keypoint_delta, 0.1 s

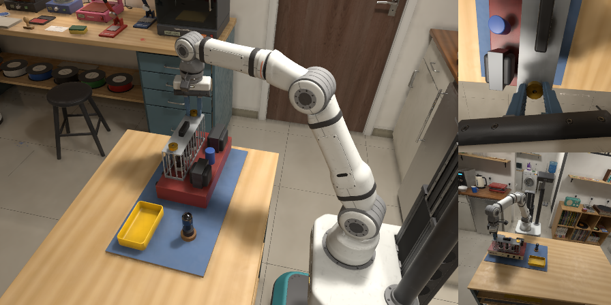R -101 647 964, 0 100 0, -100 0 5, 25. Base. Camera 1698, 1 65 76, 100 -2 0

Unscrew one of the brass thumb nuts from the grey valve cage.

R499500500488500519518501483 B500500500
